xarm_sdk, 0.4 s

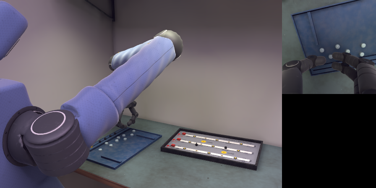R 842 12 67, 0 -1 -100, -92 39 0, 15, tips 0 -20 159, 15 18 160, -15 18 160. Base. Camera -411 -719 635, 86 44 -26, 44 -90 -3
arm.set_servo_cartesian([842.1, 11.8, 67.3, -179.9, -0.7, -112.9])
arm.set_gripper_position(86)
arm.move_thumb(0.0, -19.7, 158.6)
arm.move_index(15.2, 17.8, 160.4)
arm.move_middle(-15.2, 18.4, 160.3)
base.move(0.0, 0.0, 0.0)

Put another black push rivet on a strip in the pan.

arm.set_servo_cartesian([833.6, 84.1, 48.2, -179.9, -0.4, -112.9])
arm.set_gripper_position(87)
arm.move_thumb(0.0, -19.5, 158.9)
arm.move_index(15.2, 17.7, 160.2)
arm.move_middle(-15.2, 17.9, 160.4)
